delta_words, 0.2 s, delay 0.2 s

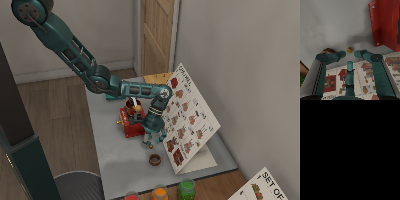R 37 974 811, 0 100 0, 55 0 83, 27, tips 0 -22 152, 19 11 152, -19 11 152. Base. Camera 1025, 2 67 74, 100 -3 0

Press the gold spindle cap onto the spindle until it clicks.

R left 3 down 7 away 1 tipaway 0 open 1t500500500i500501500m500500500 B500500500
